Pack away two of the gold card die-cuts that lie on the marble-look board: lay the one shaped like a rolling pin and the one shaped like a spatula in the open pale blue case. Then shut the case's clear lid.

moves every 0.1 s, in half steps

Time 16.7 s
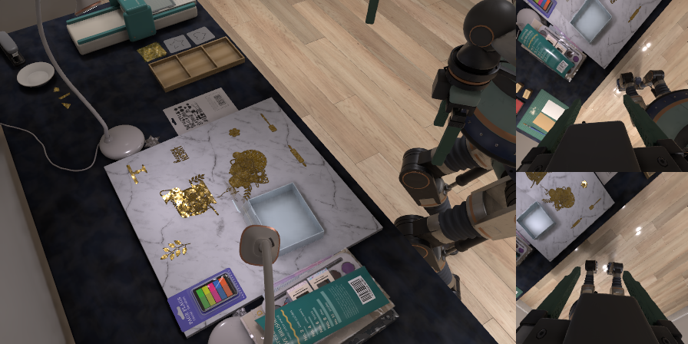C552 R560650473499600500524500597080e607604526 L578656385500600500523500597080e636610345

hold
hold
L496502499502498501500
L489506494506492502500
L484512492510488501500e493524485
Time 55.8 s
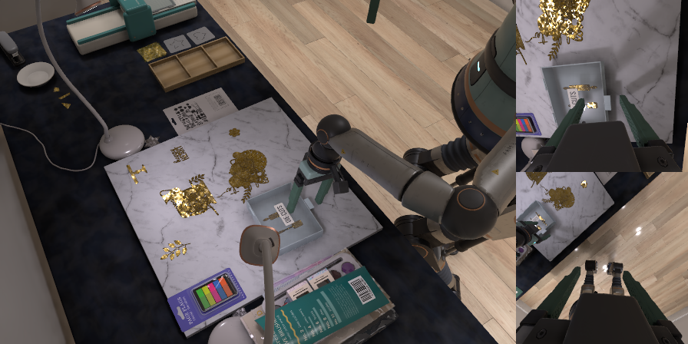C552 R561650473499600500524500597080e607604526 L527732401482598491587520545066e586664355

L498504499500500500500
L501502498502500494500
hold
L504504499
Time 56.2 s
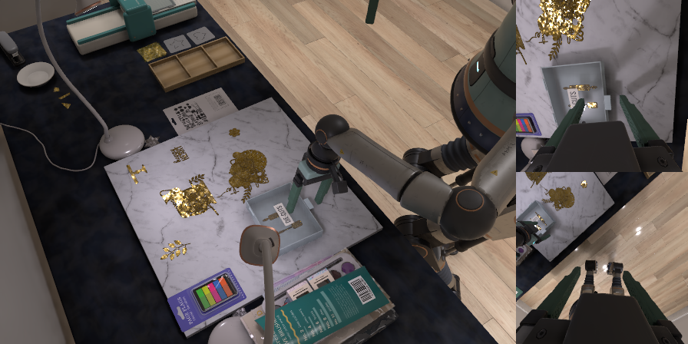C552 R561650473499600500524500597080e607604526 L526731401484598492587518545066e586664355

hold
hold
L504500499
L504478499501500496500
L504450499
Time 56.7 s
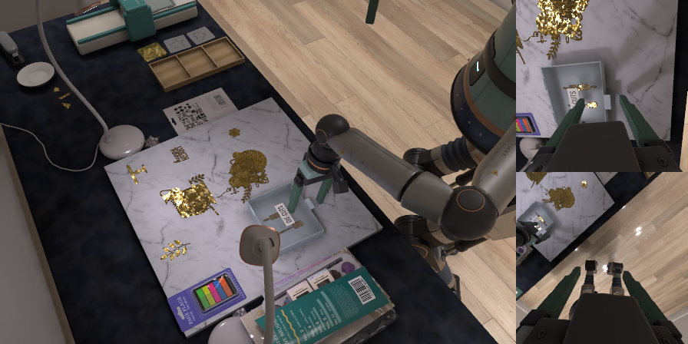C552 R560650473499600500524500597080e607604526 L527730401485599492587517545066e586663354

L513420506
L527404514500502500514
L536402519
L542410521
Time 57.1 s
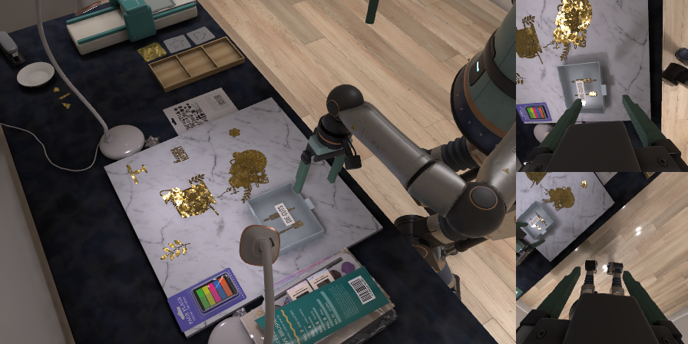C552 R560650473499600500524500597080e607604526 L532711403485599493588517545080e586658353

L536426519
L525448513
L513474506
hold
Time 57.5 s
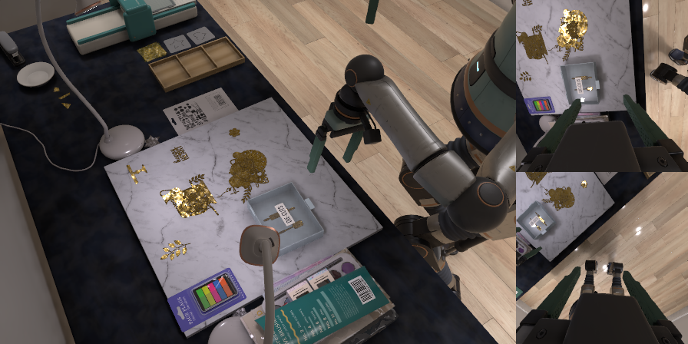C552 R560650473499600500524500597080e607604526 L538699406485599493588517545080e586655353

L500500500
hold
L500500500
hold
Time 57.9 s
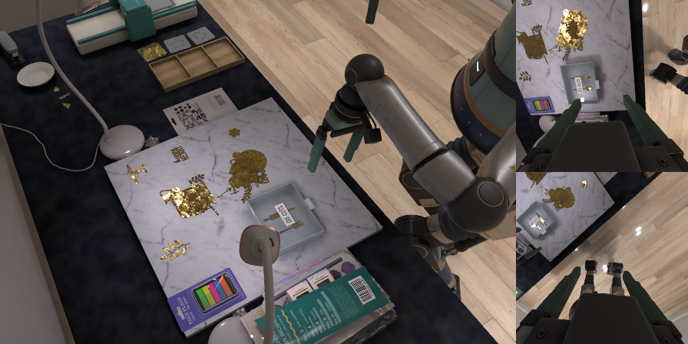C552 R560650473499600500524500597080e607604526 L538699406485599493588516545080e586655353

hold
hold
hold
hold
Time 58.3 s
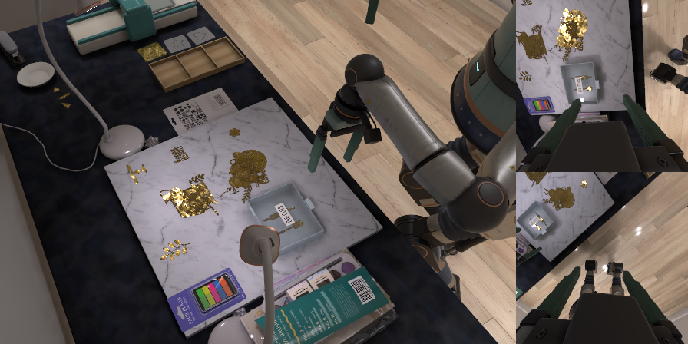C552 R560650473499600500524500597080e607604526 L538699406485599493588516545080e586655353

done
